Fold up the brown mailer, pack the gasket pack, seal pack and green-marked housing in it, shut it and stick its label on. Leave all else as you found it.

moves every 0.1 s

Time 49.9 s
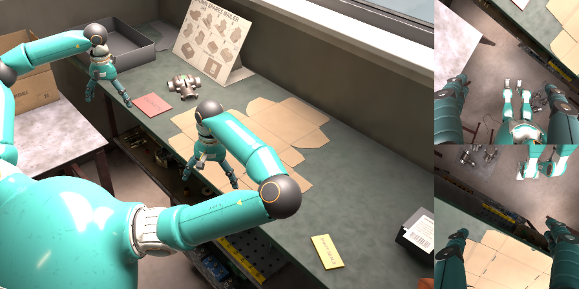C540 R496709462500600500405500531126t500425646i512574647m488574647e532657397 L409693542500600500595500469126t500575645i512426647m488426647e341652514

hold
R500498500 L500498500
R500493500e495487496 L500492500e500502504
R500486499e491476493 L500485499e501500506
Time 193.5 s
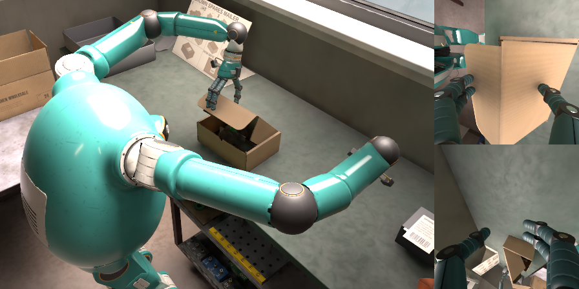C540 R594697455504581558435546440054t500463645i512535647m488535647e532642374 L507697542485595474570529565109t500563646i512437647m488438646e444642579

R514510472504505489500t500512500i500488500m500488500 L499508499508500491500t500495500m500501500
R515511473504505489500t500503499i500497499m500497499 L499509500508500492500t500498501i500505501m500502501e491493505
R515511472503506489500t500513496i500489497m500489497 L499509499508500492500t500498501i500507501m500504501
R514511472503506489500t500502500i500498500m500498500 L500509500508500492500t500498501m500505501
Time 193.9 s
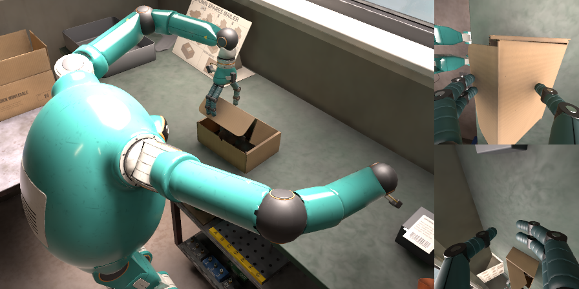C540 R601702441524575561439561449029t500476644i512523646m488522646e526639368 L507701542499599487573510568099t500557646i512440647m488443647e440640581

R514510473504505489500t500513497i500490498m500490498 L500508500508500491500t500497500
R515511474504505490500t500498502i500501501m500501501 L500508501507500492500t500497500i500504500m500504500
R515511473504506490500t500507498i500494499m500494499 L500508501507500493500i500504500
R515511473503506489500t500495503i500503502m500504502 L501508501507500493500t500498500i500504500m500504500
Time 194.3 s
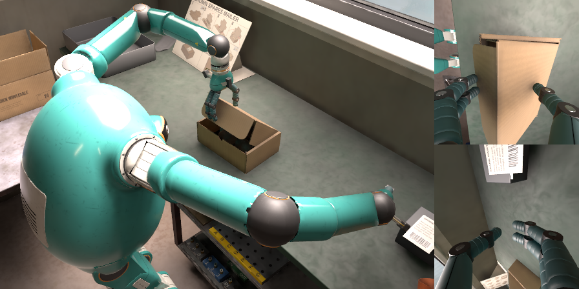C540 R608707430540567563446572457017t500483644i512518645m488517645e523637365 L507704542511599498573494568092t500554646i512444647m488446647e438639583

R515510473503506489500 L501507501506500493500t500497500i500504500m500504500
R514510473504505489500t500495502m500504501 L500507500506500493500t500496500i500504500m500504500
R515510474504505489500 L499509499508500492500i500504500m500505500
R515511474503506489500 L498510498508500492500t500496500i500504500m500505501
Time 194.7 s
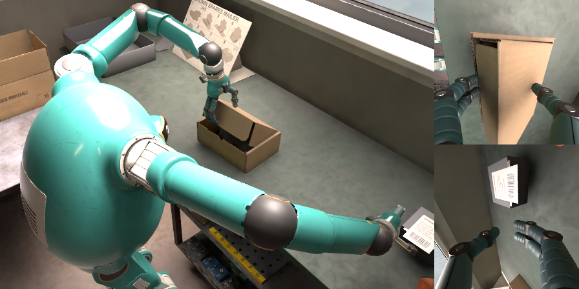C540 R613710419553558562454581464023t500480646i512519647m488520647e522638364 L507707542520598506572481566087t500552646i512446647m488448646e436639583

R515511473503506489500 L497511498508500492500i500505501m500505501
R516510473503506489500 L496513497508500491500t500496499i500504500
R516509474503506489500 L496515496508500492500t500496500i500504500m500504500
R510506483502504493500 L496513497503500497500t500496500m500504500
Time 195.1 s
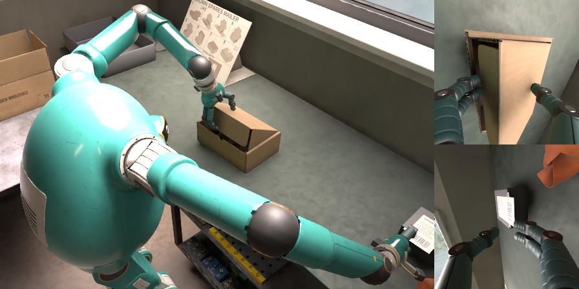C540 R621715406568544559466590471023t500479646i512520647m488520646e523643363 L506712541534592519568462563082t500550646i512450647m488451647e437640583

R504502493 L496509497498500502500t500495500i500503500m500505500
L497506498492499509500m500504500
L497504498488500514500t500494500e501501500
R500500501 L497503497485500516500e501503500
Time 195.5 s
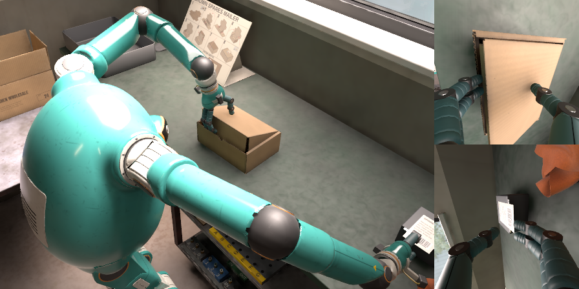C540 R621716404569542558468591472023t500479646i512520647m488520646e524644363 L505714540527595513570471565080t500550645i512453647m488453647e437641583

L497503497484500516500
L496503496485500515500t500493500i500504500m500505500
L495505495488500514500t500492500i500505500m500505500
L495506494491500510500t500491500i500506500m500506500
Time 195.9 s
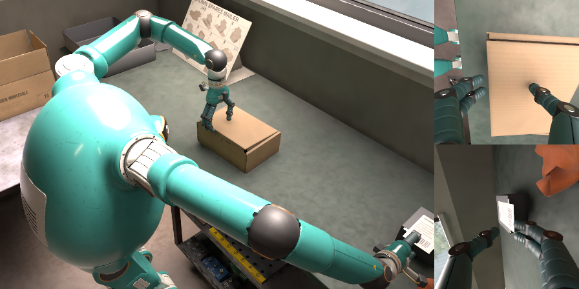C540 R621716404569543558468590472023t500479646i512520647m488520646e524644363 L503716538503600491573504568072t500546645i512455647m488458647e439645583

L496505496494500505500t500491500i500507500m500506500
Lt500489499i500508499m500508499
L500501499499500501500t500489499i500509499m500509499
Lt500488499i500510499m500510499
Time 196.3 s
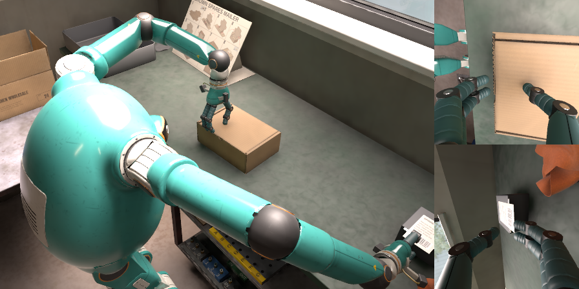C540 R621716404569543558468591472023t500479646i512520647m488520646e524644363 L502717537499599486573510568052t500534645i512464646m488466646e439647583

L500500500t500502501i500501501m500498501
Lt500506501i500498501
L500500500
L499501499t500505501m500498500
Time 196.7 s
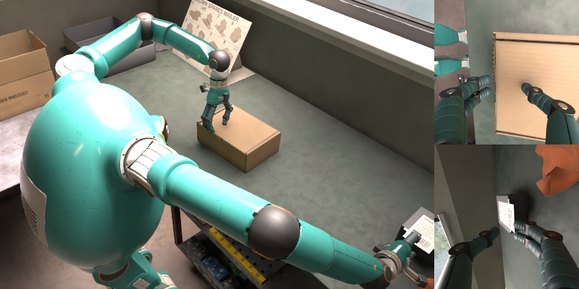C540 R621715404569542558468591472023t500479646i512520647m488520646e523644363 L501717536498599486573511568051t500534645i512466647m488466647e439647583

L497504497499500501500
L496506496t500504501
Lt500502500
L498504498
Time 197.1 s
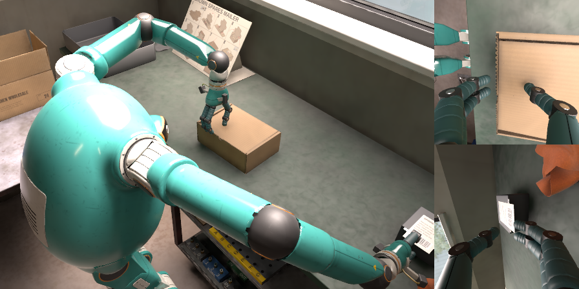C540 R621716404569542558468591472023t500479646i512520647m488520646e524644363 L501717536498599486573511568057t500539646i512465647m488465647e439647583

hold
Lt500499500
R502504502502500498500 L499500499499501502500t500494500i500506500m500506500
R506514505507500492500 L500488500499503502500t500488500i500512500m500512500
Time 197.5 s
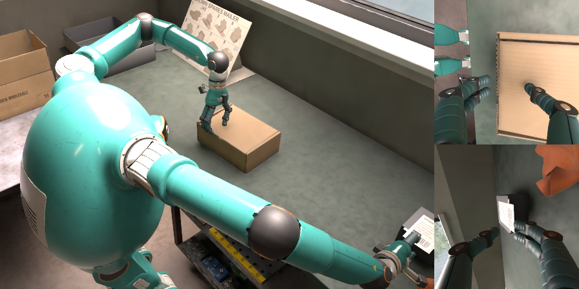C540 R622716404570541559469591473023t500479646i512520647m488520646e524645363 L500717535498599486573511567056t500539646i512466647m488466647e439647583

R511523507511501487500 L502479503499507500500t500488500
R513524507512501486500 L506482510500517498500t500493500i500506500m500506500
R512519508510501488500 L508491517501527498500t500495500i500503500m500503500
R511511509507501492500 L509496521502533498500t500495499i500504499m500504499
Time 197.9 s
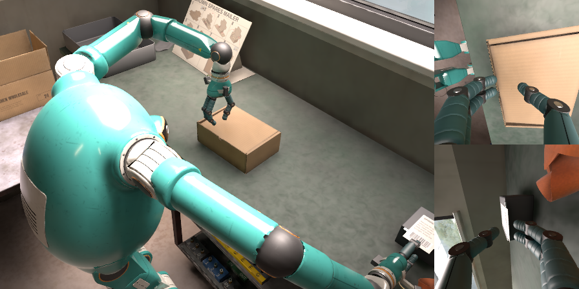C540 R626724408575521563484598487024t500479646i512520647m488520646e528663366 L502711538497599487584510553035t500528646i512476647m488476647e439645583

R512504510505501495500 L509498521502534497500t500499500i500501500m500501500
R512502510503501496500 L510499521502535497500t500499500
R510503509503500496500 L509499518502531497500
R506502505 L505499510501518498500t500499500
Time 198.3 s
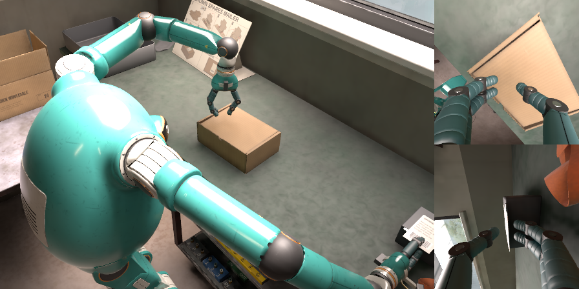C540 R631726412577510563492599493024t500479646i512520647m488520646e530672371 L506710548495600492600506506030t500525645i512477647m488477647e440646582

hold
hold
hold
hold
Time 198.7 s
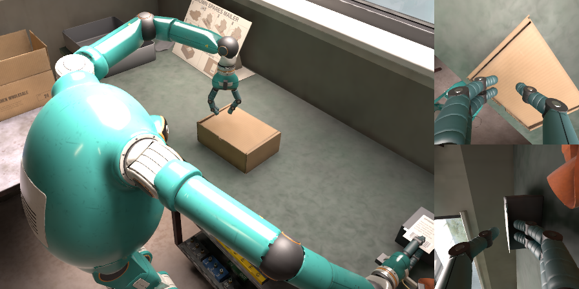C540 R632726413576508564494600495024t500479646i512520647m488520646e531673371 L507710549495600493600504496030t500524645i512477647m488477647e440646582

Rt500502500i500498500m500499500 L504500509501514499500
Rt500505500i500494500m500496500 L508499518502529497500
Rt500505500 L510499521502535497500
Rt500505500i500494500m500496500 L510499522502535497500
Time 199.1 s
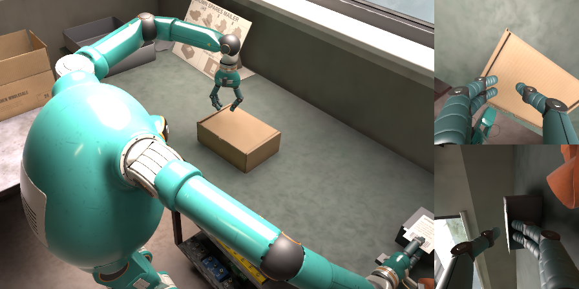C540 R632726413576509564493600495016t500483646i512516647m488517646e531673371 L510709555497600497593502463030t500524645i512477647m488477647e441647582

Rt500505500i500494500m500495500 L509499521502535497500
Rt500505500i500494500 L508499520502533497500
Rt500505500i500494500m500495500 L505499512501521498500
Rt500505500i500494500m500495500 L502500504
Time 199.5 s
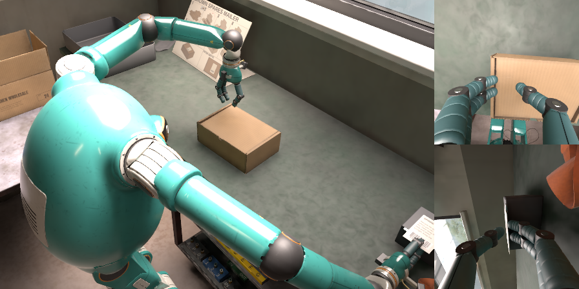C540 R632726413576509564493600495005t500489646i512509647m488513646e531673371 L513709563500600500568500427030t500524645i512477647m488477647e441647582

Rt500505500i500495500m500495500
Rt500505500m500495500 L500500500
Rm500495500
Rt500506497i500494497m500496498
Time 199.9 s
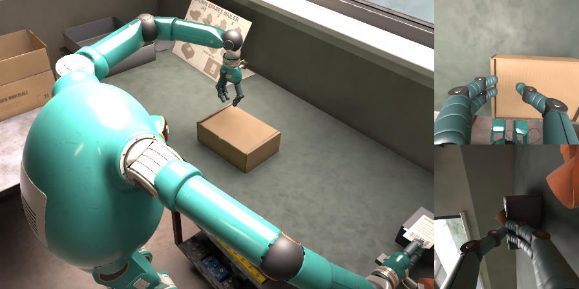C540 R632726413576509564493600495000t500493646i512506648m488508647e530673371 L513709563500600500568500426030t500524645i512477647m488477647e441647582

Rt500517490i500484492m500487493
Rt500527481i500476486m500479488
Rt500530479i500475485m500476486
Ri500479487
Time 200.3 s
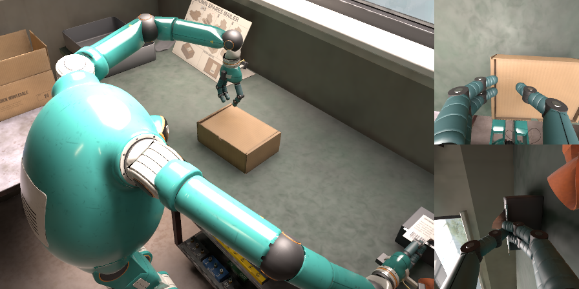C540 R632726413576508564493600495000t500495644i512501645m488507646e531673371 L513709563500600500568500426030t500524645i512477647m488477647e441647582

Ri500481489m500476486 L499499500
Rt500528481i500483490m500475486
hold
hold
Rt500515492i500492496m500486494
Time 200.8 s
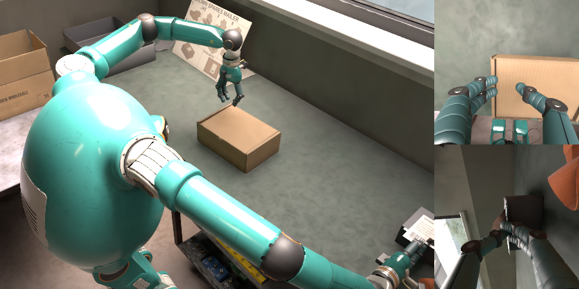C540 R632726413576508564494600494000t500496644i512498644m488507646e531673371 L513709563500600500568500426030t500524645i512477647m488477647e440647582

Rt500499500i500499500m500499500
Rt500498500i500501500m500501500
R499500500t500497500i500503500m500503500
Rt500497500i500505500m500503500
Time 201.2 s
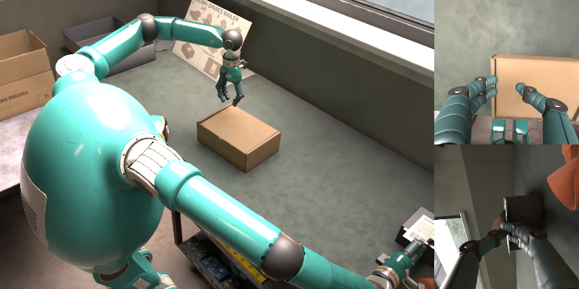C540 R632726413576509564493600495000t500494644i512499644m488510646e531673371 L513709563500600500568500426030t500524645i512477647m488477647e440647582

Rt500492500i500513501m500508500
Rt500489501i500517502
Rt500489501i500518502m500506500
Rt500491501i500518503m500502500
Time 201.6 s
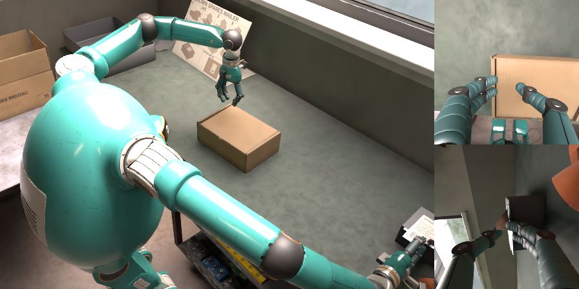C540 R633725413577508564494600495012t500483645i512508643m488517647e531673371 L513709563500600500568500426030t500524645i512477647m488477647e440647582

Rt500499500i500518503m500499500
Rt500502500i500518504m500498500
Ri500518504
R498506502i500518505m500498500
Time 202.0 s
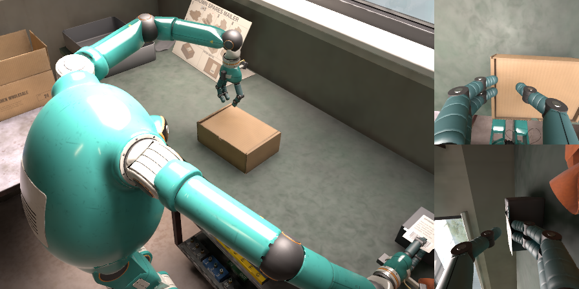C540 R633725412577508564494600494016t500483645i512516645m488516647e531673371 L513709563500600500568500426030t500524645i512477647m488477647e441647582

R498504504i500507503
R501499501i500493500
R501500501i500489499 L500500500
hold
